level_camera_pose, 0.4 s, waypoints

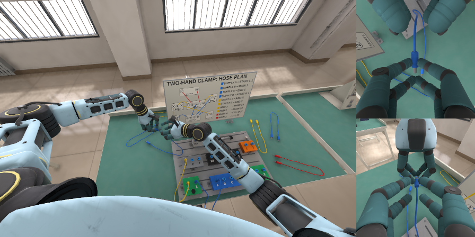R -76 537 327, -79 50 37, 42 0 91, 14, tips 19 -15 131, 19 15 131, -19 15 131, -19 -15 131. L -144 586 360, 23 97 -11, -43 0 -90, 5, tips 19 9 130, 19 -12 131, -19 -5 130, -19 5 130. Base. Camera 766, 0 81 59, 100 0 0
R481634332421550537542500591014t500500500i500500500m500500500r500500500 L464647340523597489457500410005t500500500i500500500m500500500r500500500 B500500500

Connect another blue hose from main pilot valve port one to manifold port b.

R475640335421550535540500592014m500501500r500499500 L464647340523597489457500410000t500481490i500529484m500523485r500475484
